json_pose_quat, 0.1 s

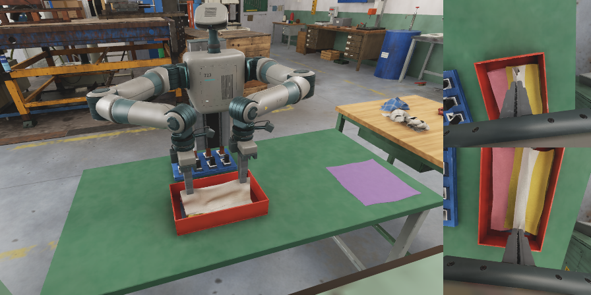R 671 -262 115, 1 0 -100, 100 -1 1, 2. L 672 -74 117, 0 0 -100, 100 -1 0, 2. Base. Camera 1317 -321 653, -83 23 -51, 28 96 -3
{"right": {"position": [0.671, -0.262, 0.115], "rotation": [0.002, 0.712, 0.702, 0.002], "gripper": 0.002}, "left": {"position": [0.672, -0.074, 0.117], "rotation": [0.001, 0.710, 0.704, 0.001], "gripper": 0.002}, "base": [0.000, 0.000, 0.000]}

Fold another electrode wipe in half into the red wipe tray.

{"right": {"position": [0.653, -0.261, 0.098], "rotation": [-0.003, 0.709, 0.705, 0.000], "gripper": 0.001}, "left": {"position": [0.654, -0.074, 0.100], "rotation": [0.000, 0.710, 0.704, 0.000]}}
